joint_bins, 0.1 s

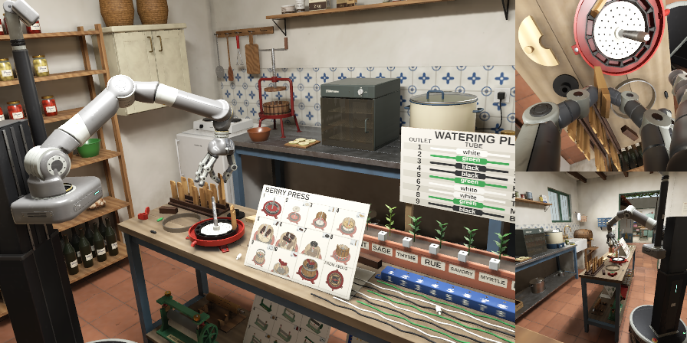R joints -61 54 -47 74 12 89 133, 582 359 233, -10 -6 -99, -83 -54 12, 5, tips 0 -15 175, 30 95 176, 0 14 177, -30 95 176. Torso joints 837. Base. Camera 1025 -1343 799, -16 94 -30, 99 14 -8

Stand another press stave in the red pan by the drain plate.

137 133 128 122 130 130 128 0 128 128 128 128 128 128 128 128 128 128 128 128 128 128 128 128
